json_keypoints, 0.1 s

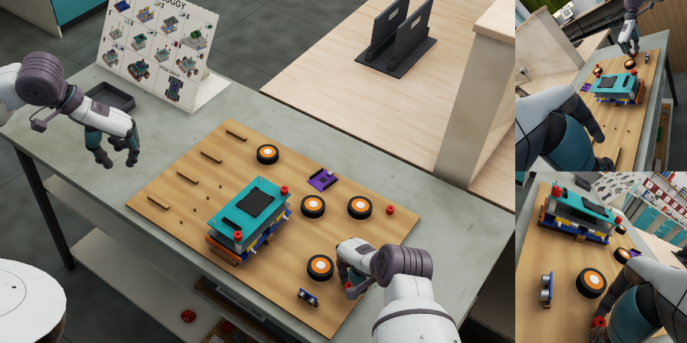R 792 -270 801, 1 3 -100, 54 84 3, 5, tips 21 37 153, 25 71 155, 9 54 82. L 641 262 983, 0 -1 -100, -70 72 0, 13, tips 22 -34 153, 23 -81 155, 9 -55 93. Base. Camera 111 -545 1905, 54 42 -72, 61 -79 0
{"right": {"points": [790.4, -273.1, 921.2, 785.1, -280.2, 800.9, 798.5, -259.2, 801.6], "thumb": [21.2, 36.9, 153.3], "index": [24.8, 70.8, 155.2], "middle": [8.7, 53.7, 82.3]}, "left": {"points": [641.5, 263.2, 1102.6, 629.5, 274.2, 982.6, 652.7, 250.4, 982.7], "thumb": [22.0, -34.2, 153.0], "index": [23.1, -81.2, 154.8], "middle": [8.9, -54.6, 92.6]}, "base": [0.0, 0.0, 0.000]}

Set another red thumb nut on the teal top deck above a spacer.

{"right": {"points": [790.8, -273.0, 920.2, 786.9, -277.8, 800.0, 797.7, -261.0, 800.6], "thumb": [22.1, 46.6, 150.4], "index": [26.3, 60.4, 151.9], "middle": [8.7, 54.6, 79.0]}, "left": {"points": [642.0, 263.1, 1102.2, 629.9, 274.2, 982.2, 653.2, 250.3, 982.2], "thumb": [22.0, -34.0, 152.8], "index": [22.9, -81.2, 154.8], "middle": [8.9, -54.7, 92.7]}, "base": [0.0, -0.1, 0.000]}
